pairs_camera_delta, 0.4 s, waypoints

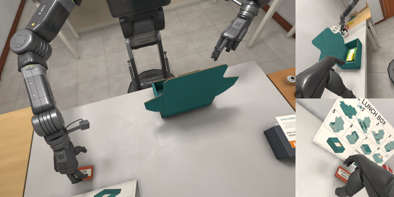R -248 250 581, 13 46 88, 14 87 -48, 77, tips 15 1 124, 24 92 126, 7 93 125, -10 40 66, -22 39 59. L 325 -211 664, 0 59 80, 69 -58 43, 96, tips 15 13 123, 23 -102 126, 6 -106 126, -10 -40 66, -21 -39 60. Base. Camera 1467, -12 -47 -87

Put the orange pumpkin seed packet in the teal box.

R: position x=-28 y=+35 z=-9 rotation rx=-0.4 ry=+0.2 rz=+0.7 grip=+1 thumb thumb_x=+0 thumb_y=+0 thumb_z=+0 index index_x=+0 index_y=+0 index_z=+0 middle middle_x=+0 middle_y=+0 middle_z=+0 ring ring_x=+0 ring_y=+0 ring_z=+0 little little_x=+0 little_y=+0 little_z=+0 | L: position x=+0 y=+1 z=+0 rotation rx=-0.1 ry=+0.0 rz=+0.0 thumb thumb_x=+0 thumb_y=+0 thumb_z=+1 index index_x=+0 index_y=-4 index_z=-2 middle middle_x=+0 middle_y=+0 middle_z=+0 ring ring_x=+0 ring_y=+0 ring_z=+1 little little_x=+0 little_y=+0 little_z=+1
